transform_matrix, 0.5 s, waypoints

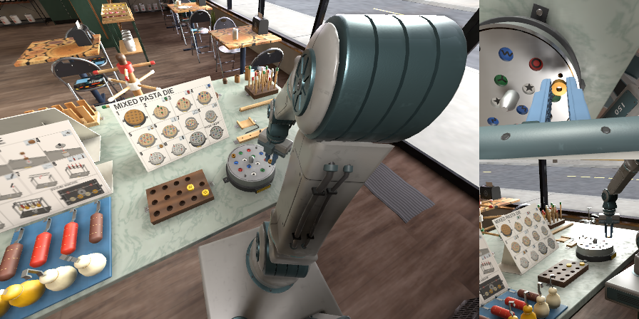R 366 -117 107, 1 0 -100, -84 -54 -1, 17. Camera -4 127 628, 61 -19 -77, -30 -95 0
matrix: 0.543 -0.840 0.005 0.366 -0.840 -0.543 0.001 -0.117 0.002 -0.005 -1.000 0.107; gripper: 0.017

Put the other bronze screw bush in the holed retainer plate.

matrix: 0.543 -0.840 0.005 0.365 -0.840 -0.543 0.002 -0.119 0.001 -0.005 -1.000 0.080; gripper: 0.007
